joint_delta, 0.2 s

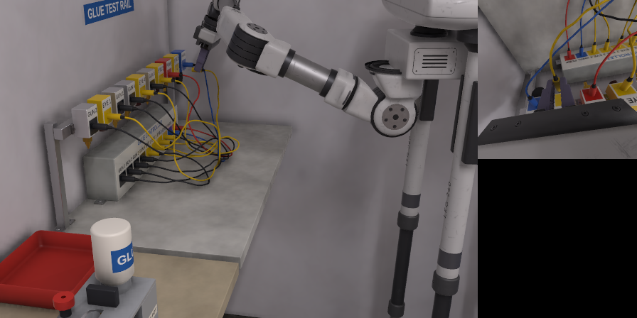R joints 1 113 82 80 -91 -95 -71, 714 -401 225, 36 -7 -93, 18 98 0, 13. Torso joints 573. Base. Camera 588 1285 573, 1 -93 -36, -100 0 -1

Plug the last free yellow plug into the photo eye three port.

R504494502482507506522487 B500500500
